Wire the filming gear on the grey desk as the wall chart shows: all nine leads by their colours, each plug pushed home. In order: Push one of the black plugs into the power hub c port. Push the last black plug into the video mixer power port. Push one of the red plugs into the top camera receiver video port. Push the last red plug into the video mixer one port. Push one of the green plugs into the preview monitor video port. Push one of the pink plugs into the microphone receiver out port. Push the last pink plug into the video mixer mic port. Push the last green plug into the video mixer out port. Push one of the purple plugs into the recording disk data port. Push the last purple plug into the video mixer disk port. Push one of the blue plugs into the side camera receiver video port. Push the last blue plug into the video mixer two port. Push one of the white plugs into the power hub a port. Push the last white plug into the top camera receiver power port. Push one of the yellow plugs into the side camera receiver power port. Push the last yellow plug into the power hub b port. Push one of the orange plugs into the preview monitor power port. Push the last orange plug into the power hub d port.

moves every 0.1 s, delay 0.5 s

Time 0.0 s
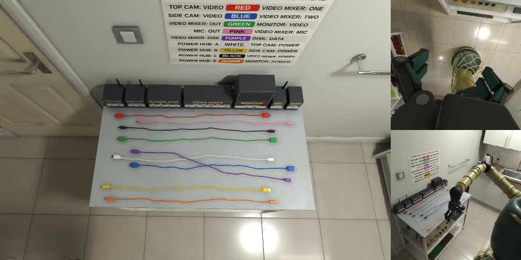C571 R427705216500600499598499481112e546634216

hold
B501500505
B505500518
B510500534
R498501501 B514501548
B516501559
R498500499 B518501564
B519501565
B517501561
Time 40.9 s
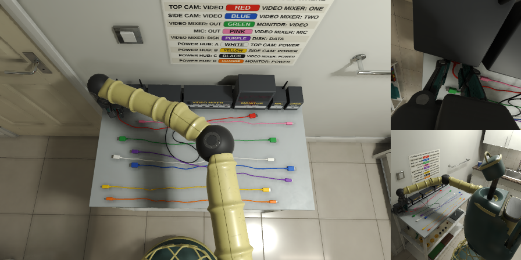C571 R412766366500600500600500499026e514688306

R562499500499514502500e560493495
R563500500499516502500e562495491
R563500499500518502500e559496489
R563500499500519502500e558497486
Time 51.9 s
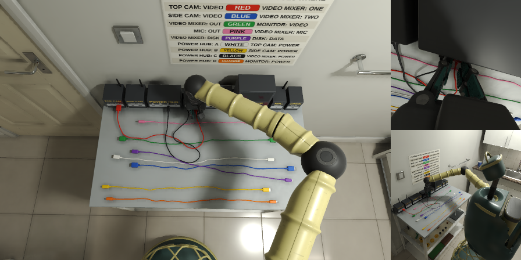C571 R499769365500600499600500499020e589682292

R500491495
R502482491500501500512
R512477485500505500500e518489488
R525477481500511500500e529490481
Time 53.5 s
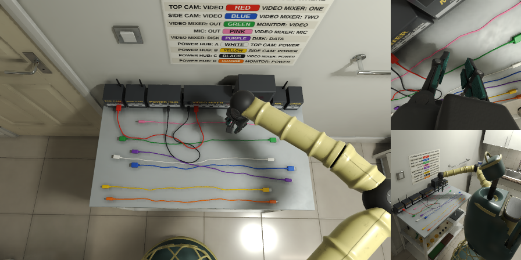C571 R546758346504600504557501418038e627675261

R528515492500513499500
R516520495500508499500
R506519497
R501514499
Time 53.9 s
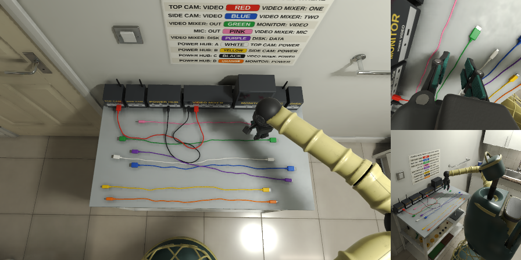C571 R571759338509600501509501400038e638677246

R499507500
R499502500
hold
hold
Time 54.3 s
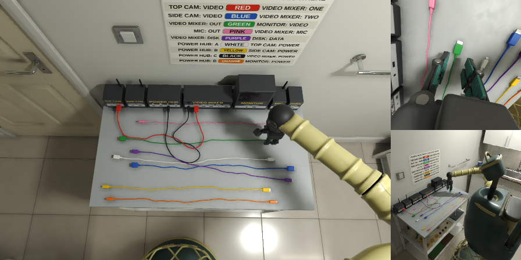C571 R577767336510599500499500400038e641680242

R499507502500500500491
R498514503
R498514502
R499510501500500500500
R499507500e500505501
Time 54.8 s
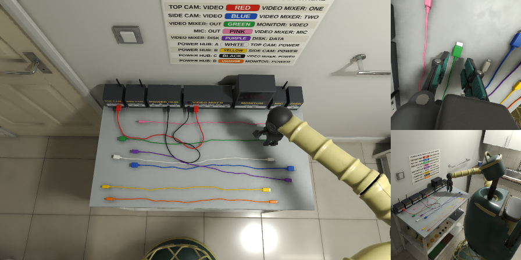C571 R577768336510599500499501400038e641681242

R499504499500500500471
hold
hold
hold
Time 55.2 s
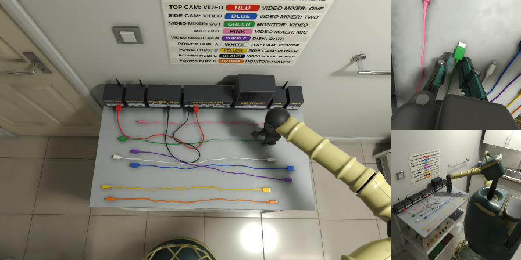C571 R577774337510599500499500400029e640682245

hold
hold
R500492500
R500482500500498500500
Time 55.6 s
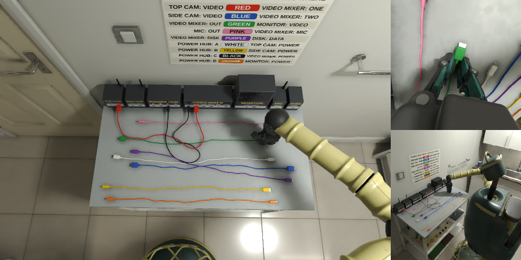C571 R577775337510599500499500400020e640683245

R499474501500486500500
R497471502500473500500e502494495
R494473505500467500500e501495497
R492479507500464499500e499494500
R489485510500463499500e497495504
R487489513500463500500e494497509
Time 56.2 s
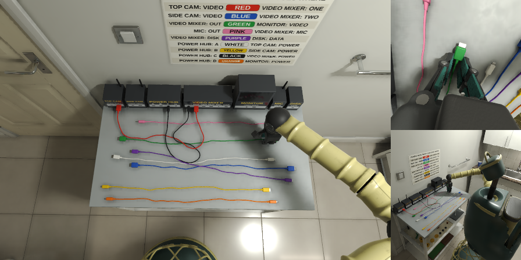C571 R577769337510599501508500400020e640680243

R486495514500463500500e493499511
R486500515500463499500e493499511
R486504517500463500500e492501513
R486507518500464500500e492503513
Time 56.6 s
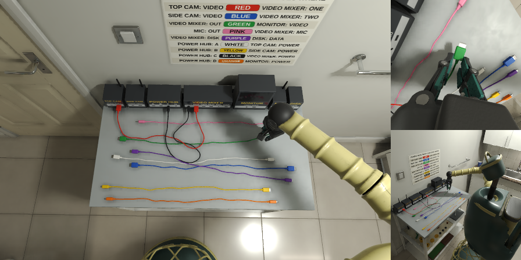C571 R574760340509599506553500415020e640678243

R490513518500470500500
R495518517501477500500
R498517514501487500500
R499513509
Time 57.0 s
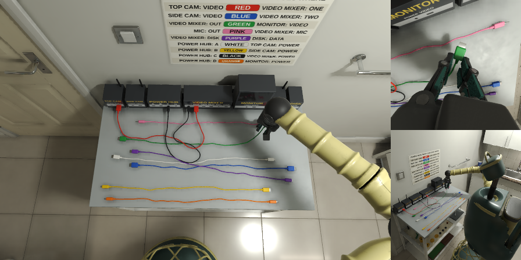C571 R568758346505599509590500457020e637678248

R499508507
R500504506
R500502504
R500501502
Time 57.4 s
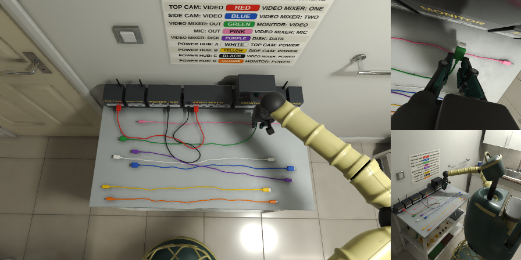C571 R565766355500599510600500498020e633680254

R499500502
R499499502500499500500
hold
hold
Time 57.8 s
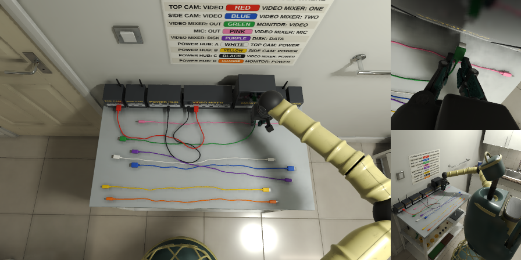C571 R565768358500599510600500498020e632680256

hold
R498500501
R497500505
R497500508
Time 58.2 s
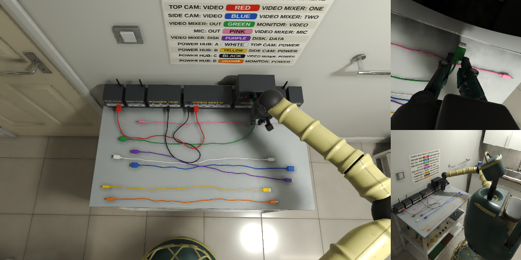C571 R565768358500599510600500499020e631680257

R498500509
R499500509
R500500509502500500500
hold
R500500505503500500500
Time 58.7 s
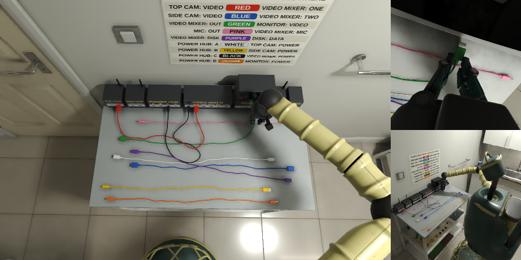C571 R564768361500599510600500499020e630680258

R500500504
R500500504503500500500
R499500505
R499500505
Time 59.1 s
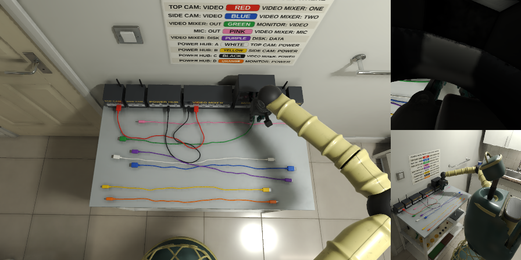C571 R564769363500599511600500499020e628680260

R499500506
hold
R499500507
hold
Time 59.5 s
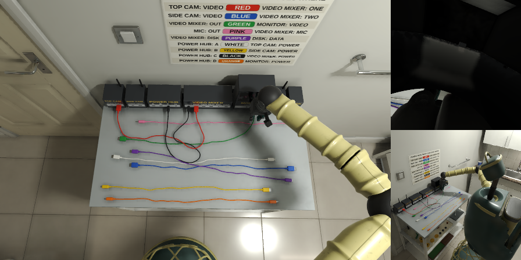C571 R564769363500599513600500499020e629680260

hold
R499500503
R500499500502500500510
R499499499502500500506
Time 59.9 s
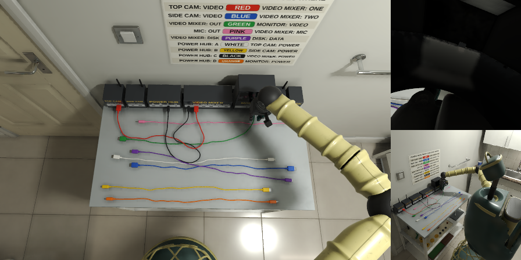C571 R564769363500599513600500499020e628680260

hold
hold
R500498499
R501490495
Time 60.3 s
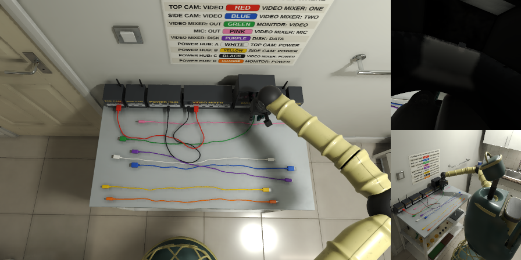C571 R564769363500599513600500499020e629680260

R503480491500502500503
R512475488499512500500
R522477488497524500500e510493485
R528486492497532501500e508499489
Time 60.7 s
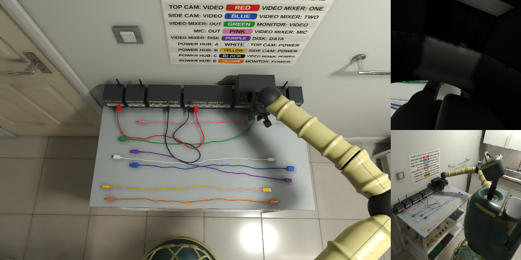C571 R564769363500599514600500499026e629679259

R529494495497536502500e506500492
R528498497496538502500e504499494
R527499498497538502500e503501496
R525500498497538502500e503502496
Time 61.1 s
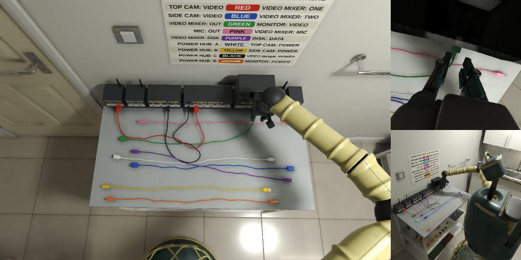C571 R568760359502599513599500486029e633676253

R526500498498538502500e504501494
R528503498499538503500e505502493
R528507498499537503500e506505492
R523515498499530503500
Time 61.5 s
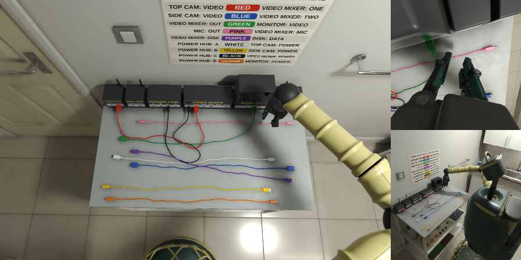C571 R581758357504600506576501435029e635676250

R516522499500522502500
R508521500500512500500
R502515499
R499507499
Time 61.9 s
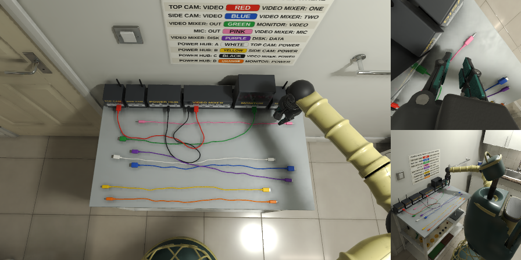C571 R593759357502600501528500404029e638678247

hold
R499499500
hold
R499501500500500500491
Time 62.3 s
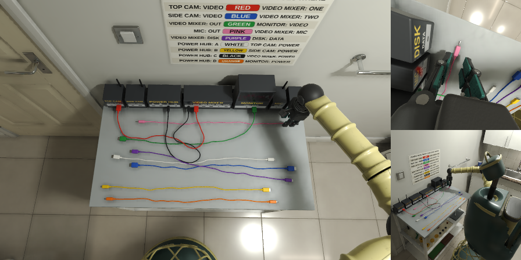C571 R599768356500600500500500400029e638680247

R498508502
R498514504500501500500
R498515503e499509503
R499512500e500507501
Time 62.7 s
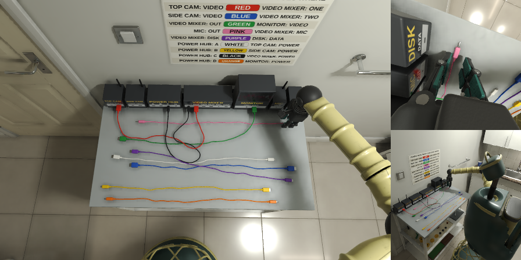C571 R599769356500600500500500400029e638680247

R500507499
R499502500501500500480
hold
hold
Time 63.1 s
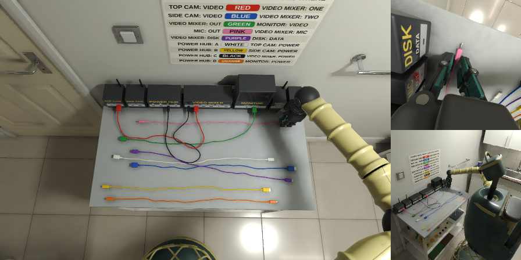C571 R599774358500600500499500400020e637682249

hold
hold
hold
R499492498
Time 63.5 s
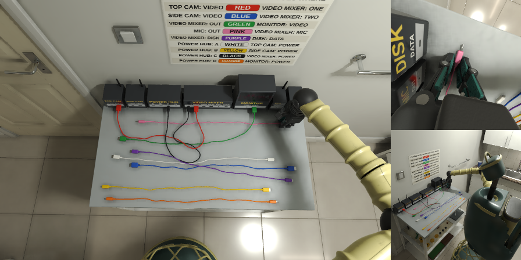C571 R599776358500600500499500400011e637683249

R499483498500498500500
R499476498500486500500
R499474497499473500500e503495494
R498476497499467500500e503498495
R497480497500464499500
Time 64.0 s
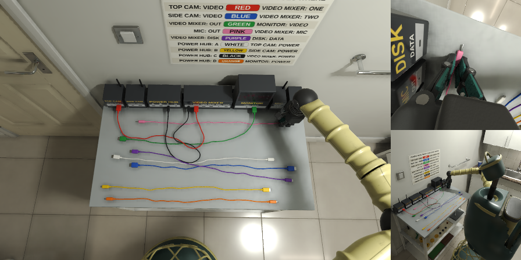C571 R599774357500600501500501400011e637682248

R495483495500463499500
R492486493499464500500
R490490492499464500500e502501497
R488495492500463500500e502504498
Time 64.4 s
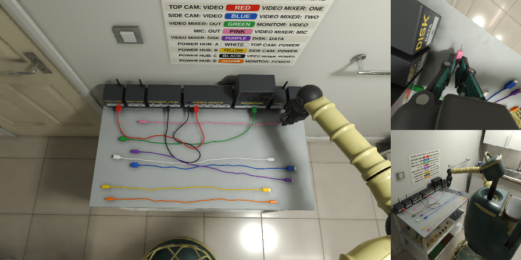C571 R598763356500600500540501408011e639680246

R486503494500463500500e500503501
R486509498500464500500e498502504
R490516504500469499500e495503509
R496519509500476500500e494505511
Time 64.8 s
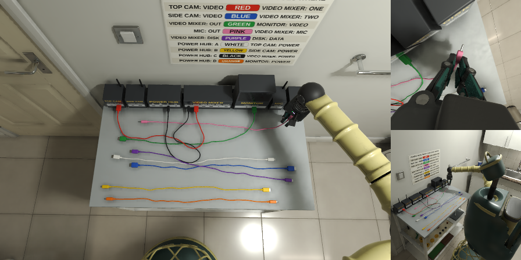C571 R595758353500600500579500438011e640679244

R499517510500487500500e494506511
R499512509500496500500
R499507507
R499504505
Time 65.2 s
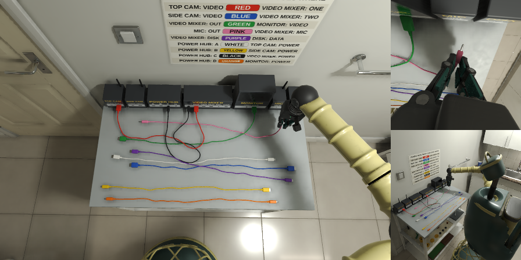C571 R590762353500600500599500487011e639680245

R500502504
R500501503
R499500502
hold
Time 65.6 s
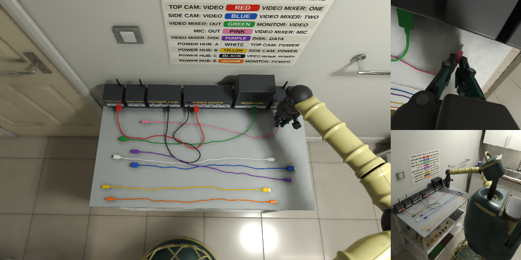C571 R590768357500600500600500499011e636682250

R499499500
hold
hold
R498499502
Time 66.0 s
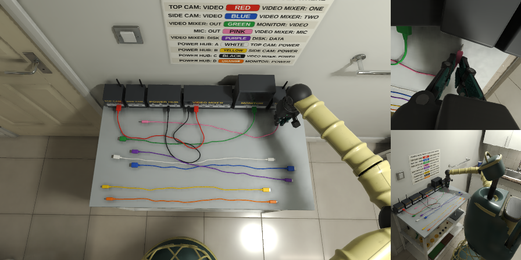C571 R590769359500600500600500499011e636682251

R496499505
R496499508
R499499509
R500499509
R499499509
R499499509
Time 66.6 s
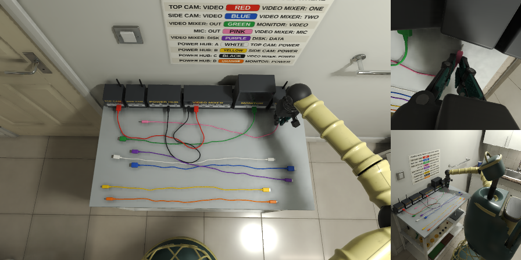C571 R590769359500600500600500499011e635682252

hold
hold
R500500504
R500499505
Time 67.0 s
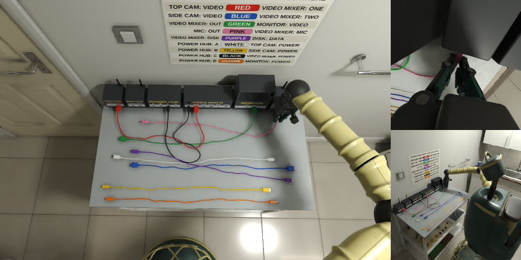C571 R589769363500600499600500499011e632681255

R500499506
hold
R499500505
R499499504
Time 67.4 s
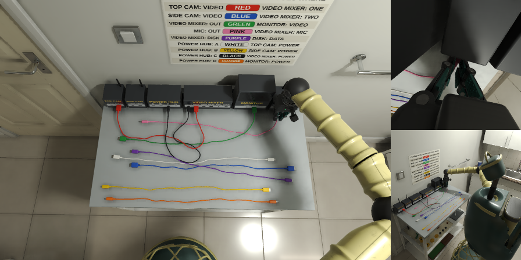C571 R589769364500600499600500499011e632681256

R499499505
hold
hold
R499500502
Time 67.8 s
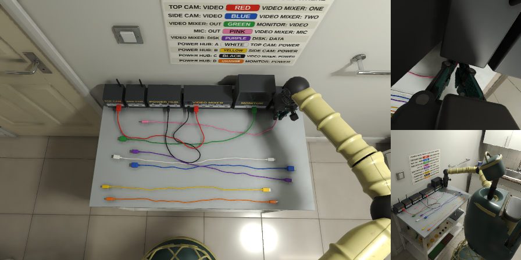C571 R589769365500600499600500499011e631681257

R499499500502500500510
R499499499501500500506
hold
hold
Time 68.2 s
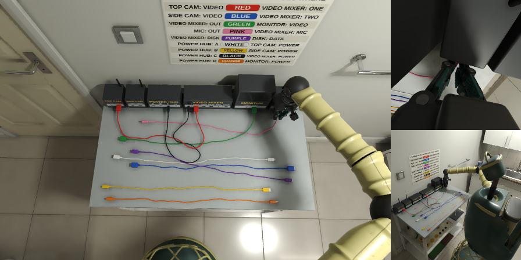C571 R589769365500600499600500499011e631681257

R500497499
R499490496
R496481491500499500512
R483475487500497500500
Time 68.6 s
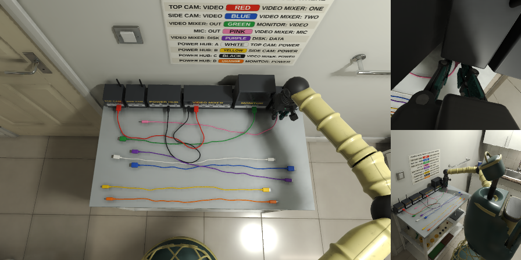C571 R589769365500600500600500499017e631681257

R468474486500494500500e501492497
R453484490500489499500e493494508
R443494494500486500500e486494517
R438499497499484500500e481493522
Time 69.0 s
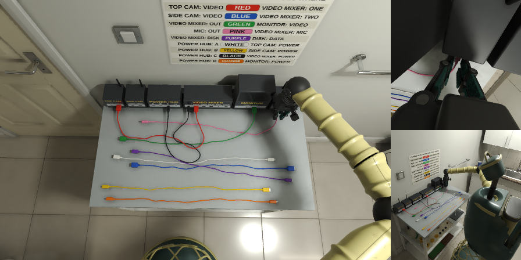C571 R589765363500600500600500499017e633679255

R437499497500482500500e478494525
R437499498500480500500e475495527
R438499500500479500500e473497528
R438500502500478500500e470498529
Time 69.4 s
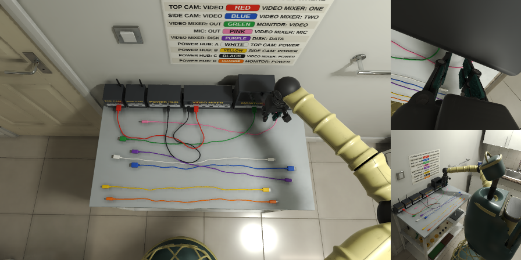C571 R570758359500600501599500514029e630676257

R438501503499478500500e467500530
R438500504499477501500e465499529
R438499503500476501500e463497528
R439499501501477500500e463499526
